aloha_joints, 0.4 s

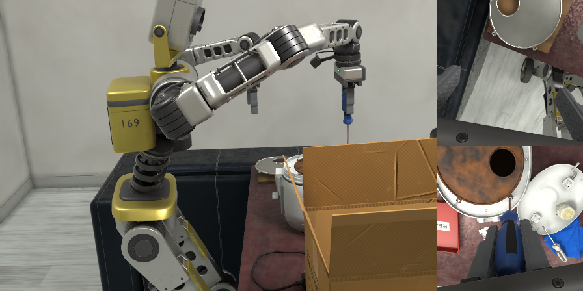R joints 118 -1 -116 58 -53 85 50, 512 14 319, 1 0 -100, -2 100 0, 24. L joints 132 98 -120 128 93 -103 31, 287 390 241, 0 0 -100, 0 -100 0, 110. Torso joints 396. Base. Camera 97 -1621 817, 3 94 -33, 100 -6 -7
[2.309, 1.718, -2.098, 2.231, 1.619, -1.794, 0.547, 1.00, 2.058, -0.020, -2.029, 1.014, -0.920, 1.477, 0.867, 0.22, 0.396, 0.000, 0.000, 0.000]

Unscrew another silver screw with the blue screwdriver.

[2.309, 1.716, -2.098, 2.228, 1.620, -1.793, 0.546, 1.00, 2.000, -0.004, -1.922, 1.026, -1.047, 1.520, 0.098, 0.00, 0.396, 0.000, 0.000, 0.000]
